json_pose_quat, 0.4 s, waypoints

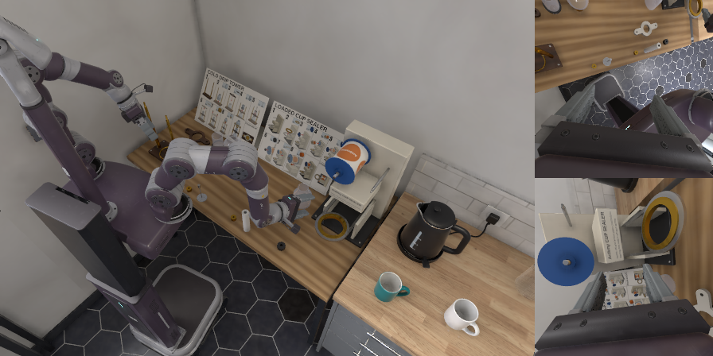R 343 -568 258, 78 -47 -42, -44 7 -90, 62. L 279 46 437, 6 -43 -90, -62 -73 30, 94. Base. Camera -413 -777 1352, 57 28 -77, 44 -90 -1
{"right": {"position": [0.343, -0.568, 0.258], "rotation": [0.224, -0.474, 0.695, -0.492], "gripper": 0.062}, "left": {"position": [0.279, 0.046, 0.437], "rotation": [0.198, 0.924, -0.312, 0.100], "gripper": 0.094}, "base": [0.000, 0.000, 0.000]}

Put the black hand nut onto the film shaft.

{"right": {"position": [0.281, -0.536, 0.183], "rotation": [0.106, -0.400, 0.848, -0.331]}, "left": {"position": [0.279, 0.045, 0.438], "rotation": [0.199, 0.924, -0.312, 0.101]}}
